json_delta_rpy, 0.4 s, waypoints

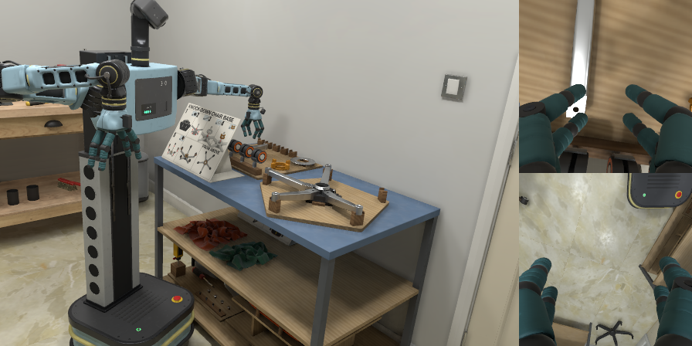R 322 -400 1045, 0 0 -100, 0 100 0, 112, tips 19 -66 131, 19 66 131, -19 66 131, -19 -66 131. L 130 739 879, 1 1 -100, 98 -20 1, 41, tips 19 29 131, 19 -29 131, -19 -29 131, -19 29 131. Base. Camera 1156 -1230 1398, -42 85 -31, 88 46 7

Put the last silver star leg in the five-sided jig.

{"right": {"position": {"x": 0.2, "y": -0.1, "z": -0.2}, "ring": {"ring_x": 0.0, "ring_y": 0.1, "ring_z": 0.0}}, "left": {"position": {"x": -37.7, "y": 34.7, "z": -19.2}, "rotation": {"roll": 0.2, "pitch": 0.9, "yaw": -8.8}, "thumb": {"thumb_x": 0.0, "thumb_y": 0.2, "thumb_z": 0.0}, "index": {"index_x": 0.0, "index_y": -0.1, "index_z": -0.3}, "middle": {"middle_x": 0.0, "middle_y": -0.1, "middle_z": -0.2}, "ring": {"ring_x": 0.0, "ring_y": 0.1, "ring_z": -0.2}}, "base": {"forward": -0.2, "left": 0.9, "turn_left": 0.0}}
